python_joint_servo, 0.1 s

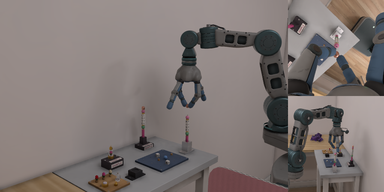R joints 28 -52 8 88 1 84 -146, 537 60 211, 0 0 -100, -98 20 0, 9, tips 0 -13 157, 110 0 149, 0 15 158, -110 0 149. Torso joints 520. Camera -74 1249 521, 56 -80 -21, -82 -57 1
arm.servo_j([0.497, -0.903, 0.139, 1.536, 0.024, 1.472, -2.555])
arm.gripper.move(0.009)
arm.move_thumb(0.000, -0.013, 0.157)
arm.move_index(0.110, 0.000, 0.149)
arm.move_middle(0.000, 0.015, 0.158)
arm.move_ring(-0.110, 0.000, 0.149)
torso.move(0.520)

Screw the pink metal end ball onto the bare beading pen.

arm.servo_j([0.519, -0.935, 0.145, 1.528, 0.039, 1.468, -2.863])
arm.gripper.move(0.000)
arm.move_thumb(0.000, -0.009, 0.156)
arm.move_middle(0.000, 0.008, 0.155)
